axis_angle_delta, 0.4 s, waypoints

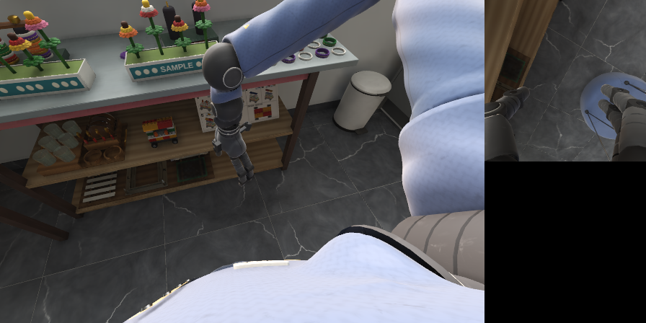R 511 -86 569, 1 1 -100, -91 -42 -1, 130, tips 0 -77 176, 15 75 178, -15 75 178. Base. Head -15 55. Camera 125 -22 1155, 55 -15 -82, -26 -97 0

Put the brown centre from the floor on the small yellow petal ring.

position: -0.1 0.0 -3.8; rotation: -0.18 -0.09 0.98 0.2; gripper: 13.0; thumb: 0.0 0.0 0.0; index: 0.0 0.0 0.0; middle: 0.0 0.0 0.0
base: 0.0 -0.1 0.0
head: 0.1 0.0
